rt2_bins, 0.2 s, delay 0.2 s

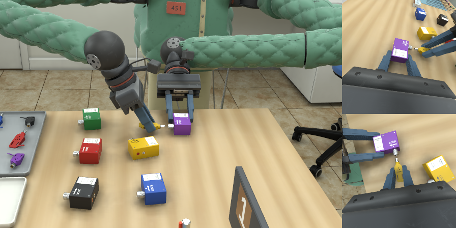R 741 -124 825, -2 49 -87, 100 4 0, 19. L 695 -47 820, 86 5 -50, 6 -100 0, 39. Camera 1658 -117 1337, -88 4 -47, 3 100 4

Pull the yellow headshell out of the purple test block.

0 128 128 128 128 128 128 254 128 128 128 128 128 128 101
